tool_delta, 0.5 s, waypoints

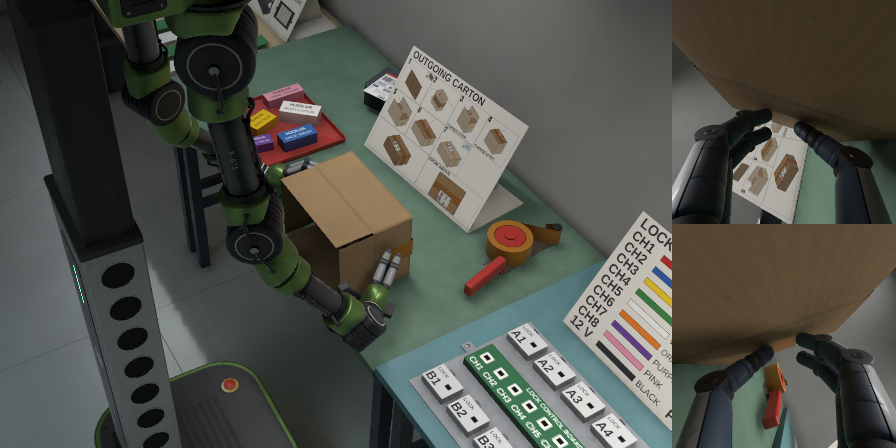R 138 1411 1355, 35 -12 93, 14 -97 -18, 24, tips 0 -20 145, 12 21 147, -12 21 147. L -12 1410 1621, 98 -12 -18, 9 97 -21, 24, tips 0 20 145, 12 -21 147, -12 -21 147. Base. Camera 1513, 1 69 72, 100 -1 0

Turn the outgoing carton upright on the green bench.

R506517507519495516504t500496501i500500500m500500500 L507483508482495483505t500504501i500500500m500500500 B500500500
